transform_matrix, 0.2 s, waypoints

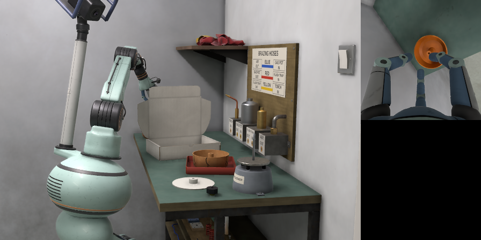R 538 422 212, 44 -9 -90, -88 19 -44, 41, tips 0 -29 146, 24 14 147, -25 14 147. Base. Camera -1019 -1563 477, 66 74 -15, 75 -66 0
matrix: -0.209 -0.875 0.436 0.538 -0.978 0.190 -0.087 0.422 -0.007 -0.445 -0.896 0.212; gripper: 0.041; thumb: 0.000 -0.029 0.146; index: 0.024 0.014 0.147; middle: -0.025 0.014 0.147
base: 0.000 0.000 0.000

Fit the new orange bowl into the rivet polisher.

matrix: -0.179 -0.881 0.439 0.542 -0.984 0.164 -0.073 0.432 -0.008 -0.445 -0.896 0.162; index: 0.024 0.014 0.146
